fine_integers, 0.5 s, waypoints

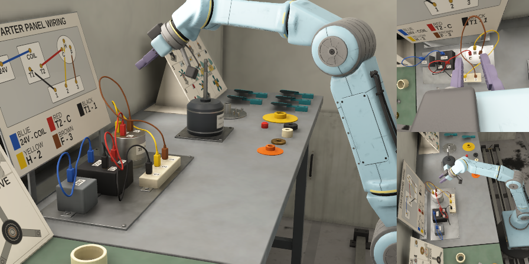R 657 -114 266, 76 8 -65, 10 -100 -1, 30. Base. Camera 160 1040 481, 28 -91 -29, -95 -30 0
65719,-11352,26580,-28085,-1343,-12952,2972,0,0,0

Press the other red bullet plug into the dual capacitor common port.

56535,-11479,21460,-28370,-915,-12619,3772,2,-19,0
